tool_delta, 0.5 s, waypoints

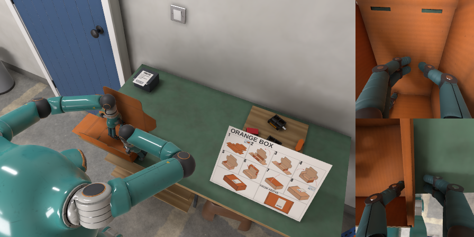R -195 1133 661, 4 99 14, 90 3 -44, 36, tips 0 -28 145, 12 26 146, -12 26 146. L -299 1132 781, 7 99 -9, 47 5 88, 14, tips 0 16 146, 12 -16 147, -12 -15 147. Base. Camera 1161, 1 79 62, 100 -1 0

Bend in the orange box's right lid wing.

R511495452512482504499t500500500i500500500m500500500 L506502516502501500499t500500499i500500501m500500500 B500500500
